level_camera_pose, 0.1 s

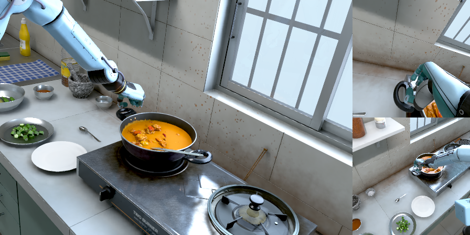R -89 612 1251, -3 94 35, 88 -14 46, 11, tips 17 29 107, 17 65 108, 6 43 74, -10 40 66, -22 39 60. Camera 827, 6 45 89, 99 -13 0
R478653563497594535588486546011t500500500i500500500m500500500r500500500l500500500

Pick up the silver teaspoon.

R458656574494598517578494562011m500500499r500501499
